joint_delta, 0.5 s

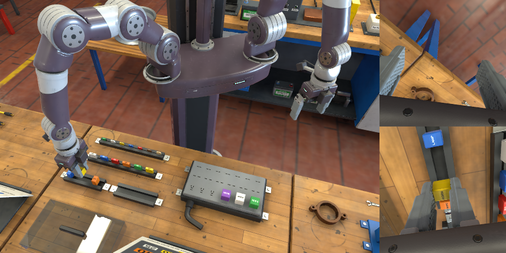R joints 63 42 25 96 0 17 -119, 232 -529 76, 0 0 -100, -83 56 0, 22. L joints 14 4 29 124 0 23 -14, 318 251 216, 0 0 -100, 0 100 0, 94. Torso joints 828. Base. Camera 816 -320 855, -64 20 -74, 29 96 0

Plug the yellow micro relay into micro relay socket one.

R366393533617501459633478 L500500500500501500499500
